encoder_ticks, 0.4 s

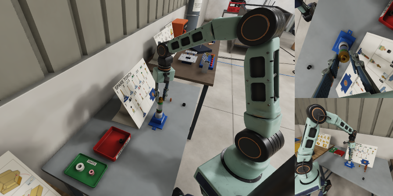R joints -1 20 12 102 -4 58 -157, 491 84 192, 0 1 -100, 16 99 1, 32. Torso joints 304. Base. Camera -54 491 721, 68 -40 -62, -49 -87 3
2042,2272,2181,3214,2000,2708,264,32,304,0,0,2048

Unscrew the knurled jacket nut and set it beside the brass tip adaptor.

2209,2296,2388,3216,1910,2714,78,23,304,0,0,2048
